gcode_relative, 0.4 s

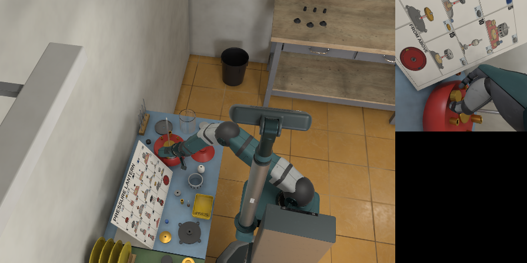R 330 608 90, 40 4 -91, -9 100 0, 25, tips 15 19 124, 16 75 126, 6 43 74. Base. Camera -653 230 1763, 57 13 -81, 21 -98 0

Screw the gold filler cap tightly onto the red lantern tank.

G91 G1 X0.9 Y-0.1 Z-0.3 A0.0 B0.0 C0.2 S17.1
M100 (thumb) 0.2 4.8 0.4
M100 (index) -0.6 -6.3 0.2
